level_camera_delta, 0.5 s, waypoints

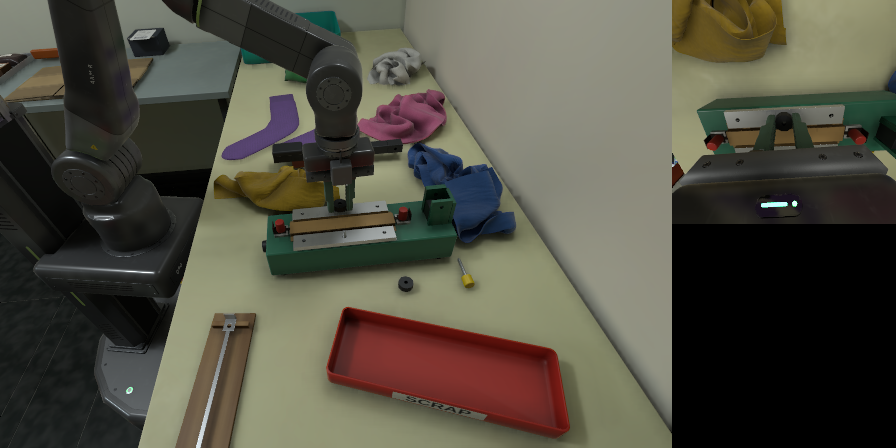R -10 437 489, 0 100 0, 99 0 14, 23. Base. Camera 529, -3 71 71, 100 4 0

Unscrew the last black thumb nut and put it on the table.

R500500500500371500477 B500500500
